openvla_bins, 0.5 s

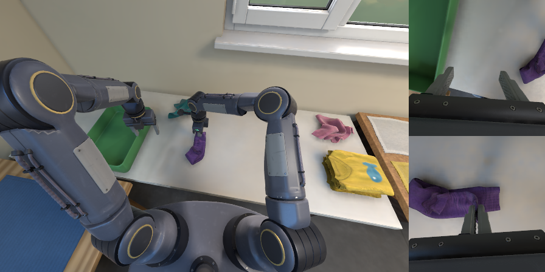R -25 -13 826, 0 57 82, 12 -82 57, 3. L -257 -17 700, 1 57 82, 100 -6 4, 81. Base. Head 3 55. Camera 727, 0 -57 -82

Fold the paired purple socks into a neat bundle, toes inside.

126 135 98 133 137 140 0 128 128 128 128 128 128 187 128 128 128 128 128
